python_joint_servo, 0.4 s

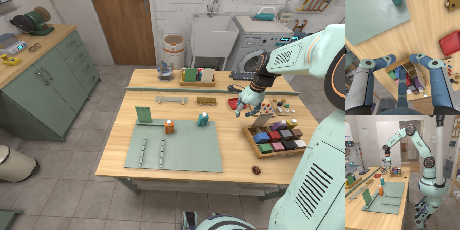R joints 11 20 98 2 54 40, 477 -96 181, 0 0 -100, 62 -79 0, 36, tips 0 -26 146, 23 13 146, -23 13 146. Torso joints 288. Base. Camera 47 214 683, 62 3 -78, 5 -100 0
arm.servo_j([0.198, 0.349, 1.719, 0.028, 0.949, 0.694])
arm.gripper.move(0.036)
arm.move_thumb(0.000, -0.026, 0.146)
arm.move_index(0.023, 0.013, 0.146)
arm.move_middle(-0.023, 0.013, 0.146)
torso.move(0.288)
base.move(0.000, 0.000, 0.000)

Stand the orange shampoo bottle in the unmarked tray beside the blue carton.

arm.servo_j([-0.004, 0.328, 1.781, 0.002, 0.905, 0.659])
